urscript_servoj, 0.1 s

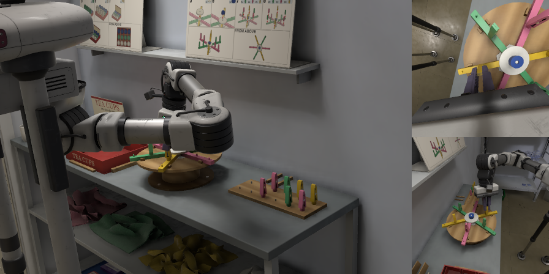R joints 64 89 -78 129 -73 91 -52, 586 49 139, -11 22 -97, 88 48 1, 11. Torso joints 609. Base. Camera -351 -1126 642, 65 70 -31, 71 -70 -7
servoj([1.1095, 1.5532, -1.3659, 2.2439, -1.2669, 1.5868, -0.9114])
rq_move(230)
set_torso([0.609])
set_base([0.000, 0.000, 0.0000])

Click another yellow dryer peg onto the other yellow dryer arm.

servoj([1.1093, 1.5602, -1.3524, 2.2442, -1.2543, 1.5919, -0.9078])
rq_move(255)
